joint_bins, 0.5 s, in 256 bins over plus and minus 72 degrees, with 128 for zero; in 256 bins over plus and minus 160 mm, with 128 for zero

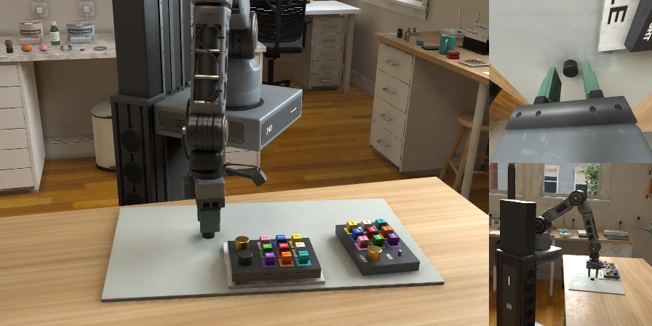R joints 72 44 118 0 18 -106, 181 -363 843, 0 0 -100, 57 -82 0, 38. Torso joints 572. Base. Camera 664 -1269 1392, -38 84 -38, 91 41 1

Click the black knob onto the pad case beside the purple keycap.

128 131 127 128 126 128 103 128 128 128 128
